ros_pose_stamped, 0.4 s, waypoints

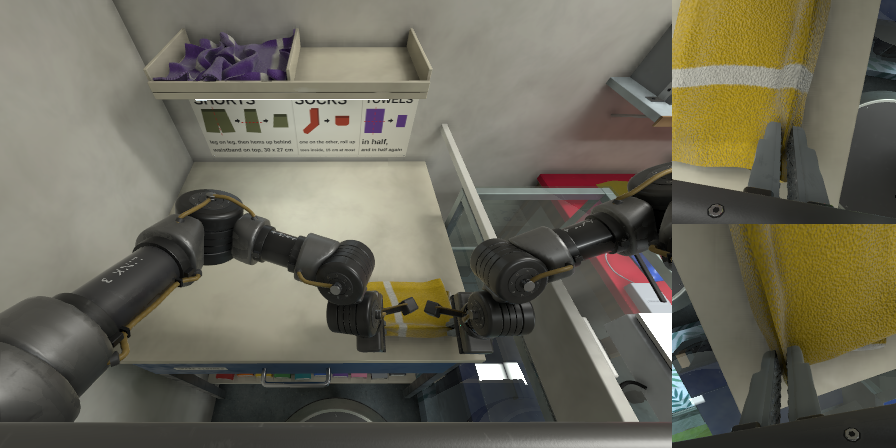R 337 -264 183, 20 -1 -98, 98 -1 20, 7. L 339 -102 184, 18 -35 -92, -98 1 -20, 7. Base. Head 0 52. Camera 126 0 832, 62 0 -78, 0 -100 0
right_pose: {position: {x: 0.3366, y: -0.2645, z: 0.1828}, orientation: {x: 0.709, y: 0.699, z: 0.069, w: 0.072}}
right_gripper: {position: 0.0075}
left_pose: {position: {x: 0.3394, y: -0.1024, z: 0.1841}, orientation: {x: 0.675, y: -0.710, z: 0.193, w: 0.056}}
left_gripper: {position: 0.0072}
base: {forward: 0.0000, left: 0.0000, turn_left: 0.000}
head: {pan: -0.001, tilt: 0.900}

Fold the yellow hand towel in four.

right_pose: {position: {x: 0.3248, y: -0.2647, z: 0.1782}, orientation: {x: 0.709, y: 0.699, z: 0.059, w: 0.062}}
right_gripper: {position: 0.0046}
left_pose: {position: {x: 0.3281, y: -0.1025, z: 0.1803}, orientation: {x: 0.677, y: -0.709, z: 0.184, w: 0.066}}
left_gripper: {position: 0.0046}
head: {pan: 0.000, tilt: 0.899}
